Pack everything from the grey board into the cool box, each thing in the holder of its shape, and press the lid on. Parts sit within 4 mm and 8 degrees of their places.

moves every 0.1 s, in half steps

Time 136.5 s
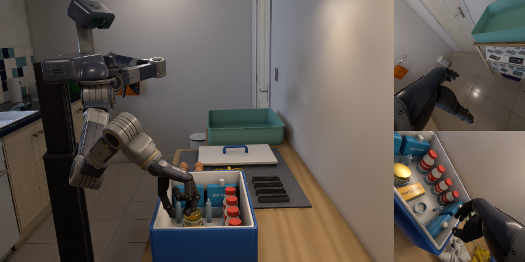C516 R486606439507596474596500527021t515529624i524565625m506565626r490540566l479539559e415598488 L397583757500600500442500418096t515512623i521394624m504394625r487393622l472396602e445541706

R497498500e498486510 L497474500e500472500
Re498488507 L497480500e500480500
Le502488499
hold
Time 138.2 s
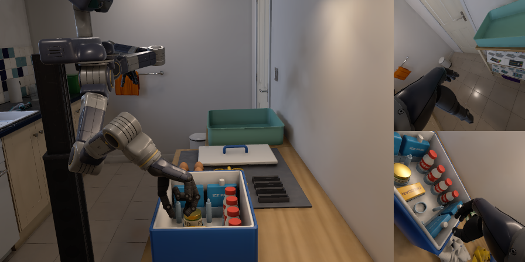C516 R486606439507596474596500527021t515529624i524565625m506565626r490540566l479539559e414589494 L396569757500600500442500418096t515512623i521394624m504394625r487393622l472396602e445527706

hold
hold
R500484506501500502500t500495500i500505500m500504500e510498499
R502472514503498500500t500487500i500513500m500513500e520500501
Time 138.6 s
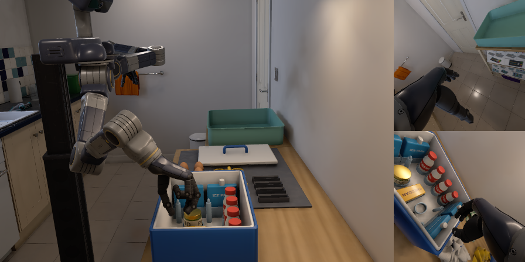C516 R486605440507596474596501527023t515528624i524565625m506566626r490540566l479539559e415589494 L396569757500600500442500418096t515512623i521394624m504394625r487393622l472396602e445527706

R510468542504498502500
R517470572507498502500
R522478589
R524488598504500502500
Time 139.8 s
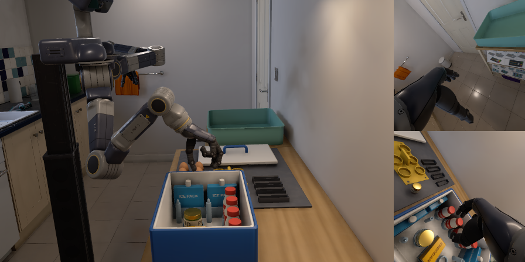C516 R502600500504599486595500531047t515516624i524578625m506578626r490540566l479539559e422601509 L396569757500600500442500418096t515512623i521394624m504394625r487393622l472396602e444527706

R524510598505498503500
R524516598505498503500 L499498498
R524522595506498500500
R524528595507498499500
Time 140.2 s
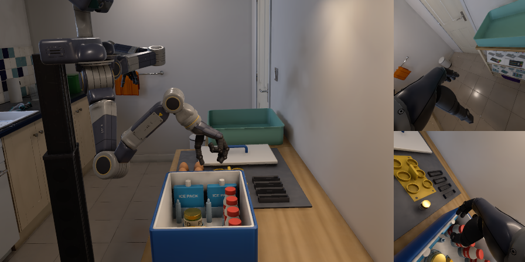C516 R508604522503599489595501532047t515516624i524578625m506578626r490540566l479539559e426604515 L397569757500600500442500418096t515512623i521394624m504394625r487393622l472396602e445527706

R523538591507498502500
R521550585507498502500
R519562574507498502500
R515574563508498501500
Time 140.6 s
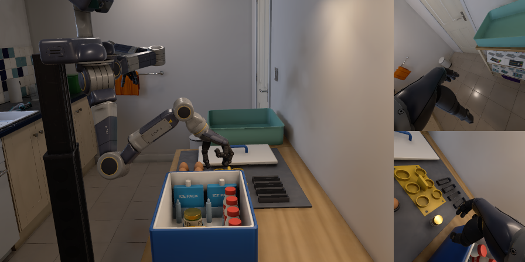C516 R513616540501600494594501533047t515516624i524578625m506578626r490540566l479539559e426607523 L397569757500600500442500418096t515512623i521394624m504394625r487393622l472396602e445527706

R511584546508498501500
R506586529507498502500
R502568511506498500500
R500544503
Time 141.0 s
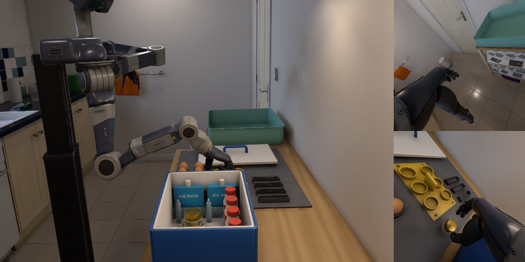C516 R514631546500600499594501535047t515516624i524578625m506578626r490540566l479539559e420610531 L397569757500600500442500418096t515512623i521394624m504394625r487393622l472396602e444527706

R499520498503500500500
hold
R497500497500500500500
hold
R499500498
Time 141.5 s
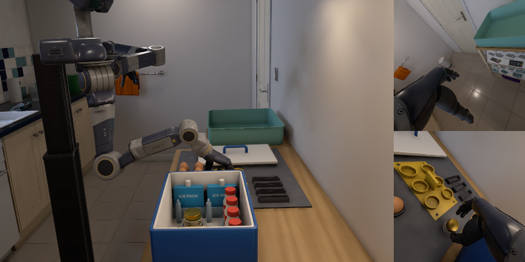C516 R514634546500600500594500535047t515516624i524578625m506578626r490540566l479539559e419610532 L397569757500600500442500418096t515512623i521394624m504394625r487393622l472396602e445527706

R499510498
R499522498t500505500i500496500m500495499
R497526497t500506500m500494499
R497524497i500495500m500495500
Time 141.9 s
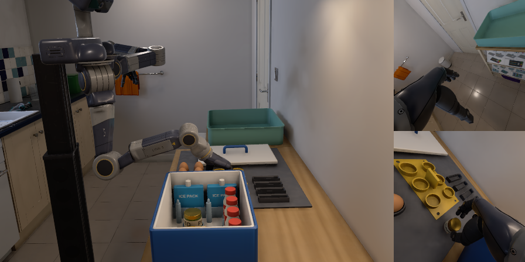C516 R515638546500600500594501535040t515519624i524575625m506575625r490540566l479539559e418611534 L397569757500600500442500418096t515512623i521394624m504394625r487393622l472396602e445527706

R499514498t500505500i500496500m500496500
R499504498t500504500i500496500m500496500
Rt500504500i500496500m500495500
Rt500498500i500496500m500495500
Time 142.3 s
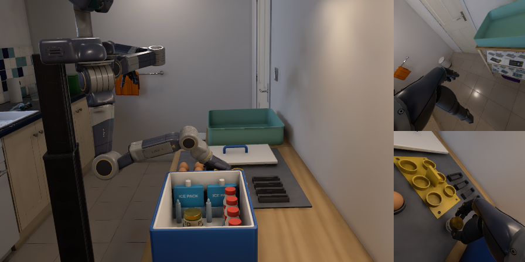C516 R514640546500600500594500535032t515523625i524570625m506570625r490540566l479539559e417611535 L396569757500600500442500418096t515512623i521394624m504394625r487393622l472396602e445527706

Ri500496500m500498500
Rt501510498m500497499r500500499l500500499
Rt502522494i499494498m500494497r500500497l500500497
Rt503530491i498491497m500490496
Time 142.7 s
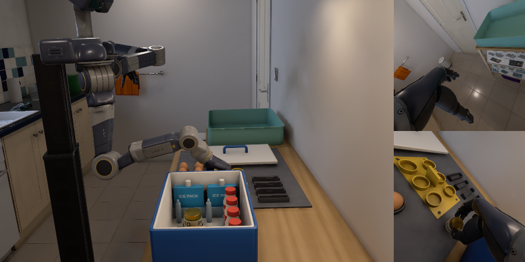C516 R515640546500600500594500535029t515524624i524568625m506568625r490540565l479539558e417611535 L397569757500600500442500418096t515512623i521394624m504394625r487393622l472396602e445527706

Rt502526492i498489497r500500497l501501497
Ri498487497m499487496r500500497l501501498
R500500497l501501498
R502500496m500487495r500500497l500500498
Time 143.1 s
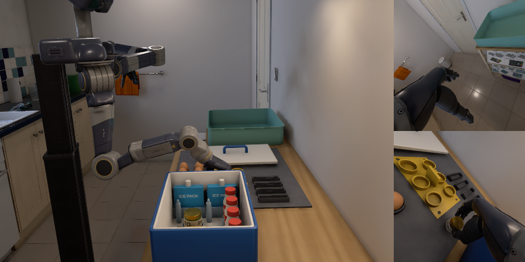C516 R515640546500600500594500535028t515526624i524569625m506568625r490540561l479540555e417611534 L396569757500600500442500418096t515512623i521394624m504394625r487393622l472396602e445527706

hold
Rr500501497l500500498
hold
hold
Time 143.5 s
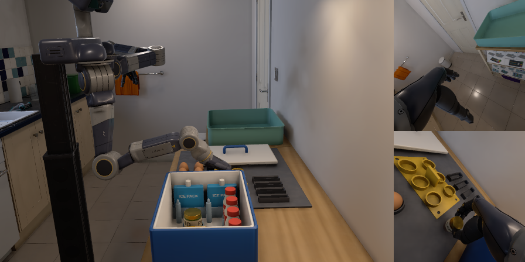C516 R515640546500600500594500535028t515525624i524569625m506568625r490541558l478540553e418611534 L396569757500600500442500418096t515512623i521394624m504394625r487393622l472396602e445527706

R499484498r500501498l500501498
R499464498500498497500
R499432496500494497500
R496408493500490500500r500502499e539482450
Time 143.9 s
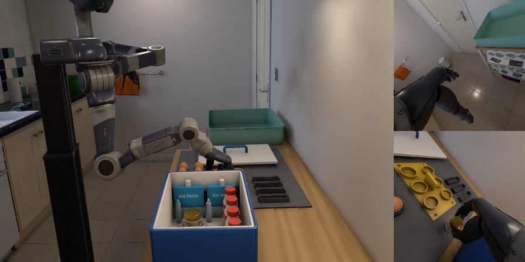C516 R515630546501600500593499537028t515526624i524569625m506568625r490542556l478541551e420610532 L397569757500600500442500418096t515512623i521394624m504394625r487393622l472396602e445527706

R494394487501488502500
R493394480501486502500
R491396471500484500500
R487400458500482500500
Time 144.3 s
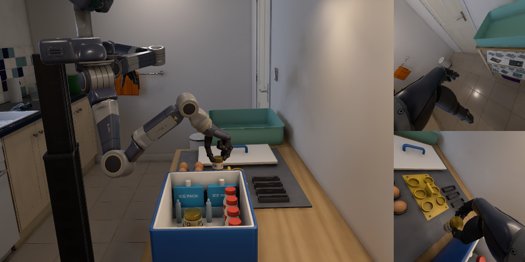C516 R513607541501600499588500547028t515526624i524569625m506568625r490543556l478541551e430604519 L397569757500600500442500418096t515512623i521394624m504394625r487393622l472396602e444527706

R482412439501480502500
R477430422501478502500
R473456407500478500500e502468448
R470480399500480500500e488474455
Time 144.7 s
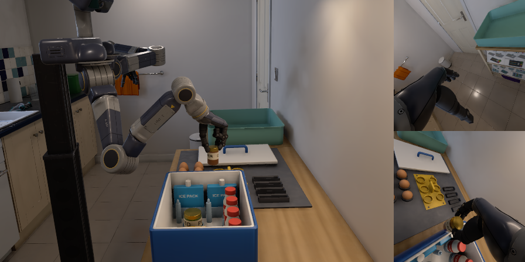C516 R508594524500600499579500561028t515526624i524569625m506568625r490543556l478541551e435596507 L397569757500600500442500418096t515512623i521394624m504394625r487393622l472396602e444527706

R471502396501482502500e478482466
R471518396501484502500
R470530399500486500500
R472538403498486501500
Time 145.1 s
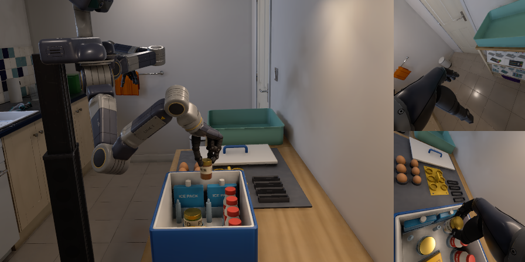C516 R502599501500600500571500570028t515526624i524569625m506568625r490543556l478541551e430593502 L397569757500600500442500418096t515512623i521394624m504394625r487393622l472396602e444527706

R473542404498488501500
R472544403499492498500
R473546404499492498500
R473548407498490501500
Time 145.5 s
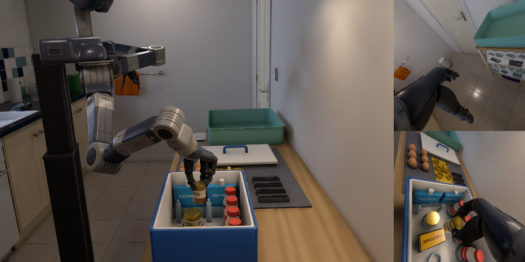C516 R497609481500600500566500575028t515526624i524569625m506568625r490543556l478541551e426591497 L397569757500600500442500418096t515512623i521394624m504394625r487393622l472396602e445527706

R475552410498488501500
R476558415497488500500
R477566425499486498500
R480570438499484498500
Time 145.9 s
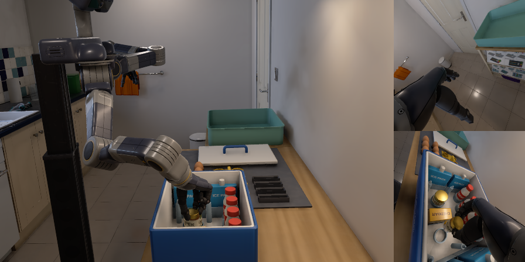C516 R492623463500600500558500581028t515526624i524569625m506568625r490543556l478541551e427585492 L397568757500600500442500418096t515512623i521394624m504394625r487393622l472396602e445527706

R489558462498486501500
R494540484498490501500
R496520495
hold
